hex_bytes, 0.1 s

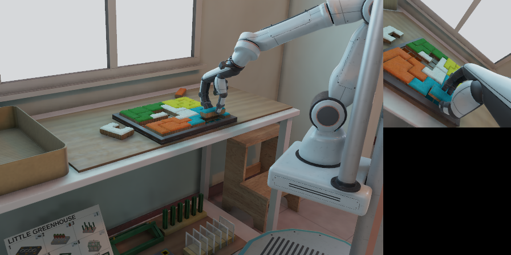R 104 490 1449, 0 100 1, -67 0 74, 28, tips 22 41 177, 34 91 178, 9 90 178, -14 60 80, -31 60 72. Base. Camera 570, 2 37 93, 100 -4 0

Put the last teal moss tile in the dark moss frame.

8007FB8108008007C7E71800800800800800800800800800800800800800800800800800800
